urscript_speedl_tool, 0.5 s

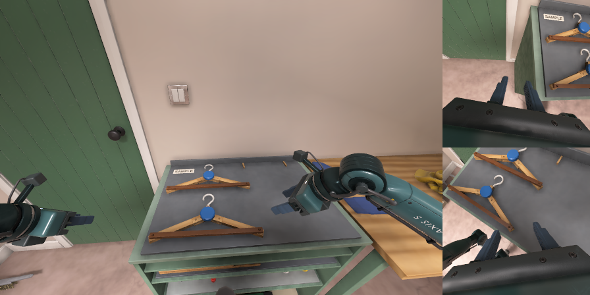R 180 361 290, -40 84 37, 67 -1 74, 68. L -394 386 250, 8 82 57, 99 0 -13, 35. Base. Camera 536, 0 52 86, 100 0 0

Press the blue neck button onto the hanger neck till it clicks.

halt
